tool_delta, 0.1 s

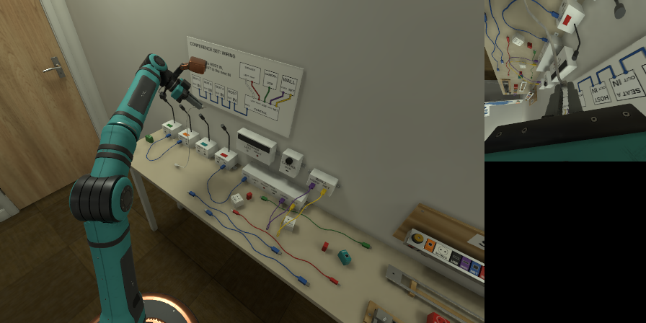R -165 487 932, 73 68 4, -5 0 100, 11. Base. Camera 880, 3 65 76, 100 -5 0

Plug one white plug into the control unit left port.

R507464572500501499489 B500500500
